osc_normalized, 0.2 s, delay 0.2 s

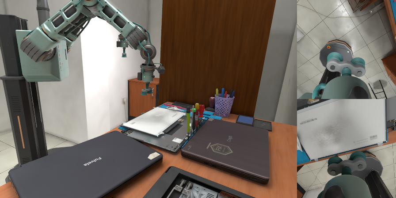R 573 -428 130, -1 0 -100, -72 -70 1, 40. L 504 -40 279, 0 0 -100, 0 -100 0, 40. Camera 392 -1233 335, 22 94 -27, 98 -22 2

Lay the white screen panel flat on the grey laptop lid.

[0.000, 0.000, 0.000, 0.000, 0.000, 0.000, -1.00, 0.000, 0.000, 0.000, 0.000, 0.000, 0.000, -1.00]
